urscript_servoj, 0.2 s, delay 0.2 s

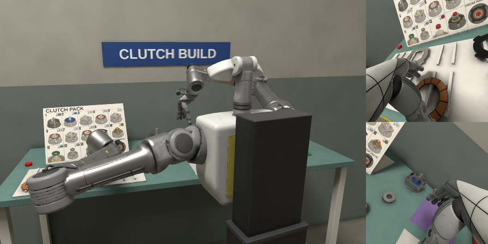R joints 101 41 -65 102 -108 94 -100, 562 16 213, 0 0 -100, 100 0 0, 104, tips 9 -10 133, 25 112 135, 7 113 135, -11 113 131. L joints -29 80 17 143 41 -71 81, 431 481 30, 9 -11 -99, -86 -51 -2, 104, tips 10 1 134, 27 -134 124, 6 -130 132, -15 -138 121. Torso joints 647. Base. Camera -757 542 564, 90 -36 -25, -37 -93 0
servoj([1.7552, 0.7234, -1.1275, 1.7883, -1.8836, 1.6457, -1.7367]) # right
rq_move(0) # right
set_thumb([0.009, -0.010, 0.133]) # right
set_index([0.025, 0.112, 0.135]) # right
set_middle([0.007, 0.113, 0.135]) # right
set_ring([-0.011, 0.113, 0.131]) # right
servoj([-0.5112, 1.3954, 0.2882, 2.5012, 0.7110, -1.2424, 1.4077]) # left
rq_move(0) # left
set_thumb([0.010, 0.001, 0.134]) # left
set_index([0.027, -0.134, 0.124]) # left
set_middle([0.006, -0.130, 0.132]) # left
set_ring([-0.015, -0.138, 0.121]) # left
set_torso([0.647])
set_base([0.000, 0.000, 0.0000])

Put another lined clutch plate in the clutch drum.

servoj([-0.5020, 1.3906, 0.2556, 2.4934, 0.6911, -1.2338, 1.4115]) # left
set_thumb([0.010, 0.002, 0.133]) # left
